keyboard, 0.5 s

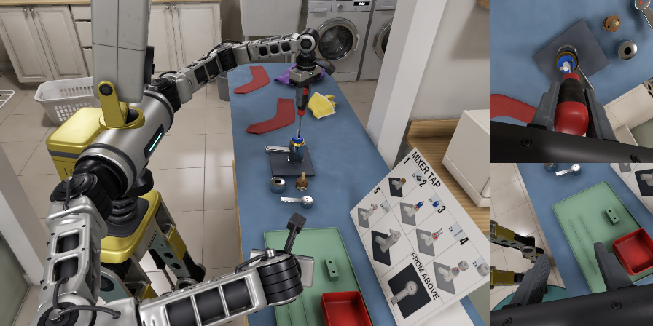R 76 606 456, 13 71 69, 98 -1 -18, 55. L 199 601 1119, 1 100 -1, -72 0 -69, 29. Base. Camera 882, 0 62 79, 100 0 0

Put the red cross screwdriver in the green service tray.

L> a6 r46 s23 k3 q3 j1 x10
